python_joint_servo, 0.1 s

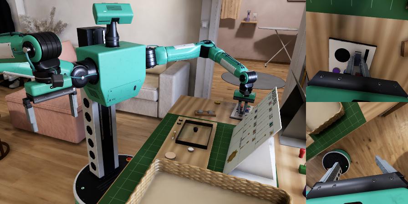R joints 1 112 13 103 115 -98 17, 445 -531 305, 0 0 -100, 0 -100 0, 110. L joints 102 61 -116 85 98 -75 -53, 619 471 34, -1 0 -100, -97 -25 1, 17. Torso joints 538. Base. Camera 1054 -788 624, -61 68 -40, 74 67 1
right.servo_j([0.022, 1.961, 0.224, 1.789, 2.010, -1.710, 0.290])
right.gripper.move(0.110)
left.servo_j([1.788, 1.061, -2.027, 1.492, 1.705, -1.317, -0.932])
left.gripper.move(0.017)
torso.move(0.538)
base.move(0.000, 0.000, 0.000)

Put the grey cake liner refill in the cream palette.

left.servo_j([1.778, 1.058, -2.027, 1.487, 1.704, -1.308, -0.934])
left.gripper.move(0.011)
base.move(0.000, 0.000, -0.001)
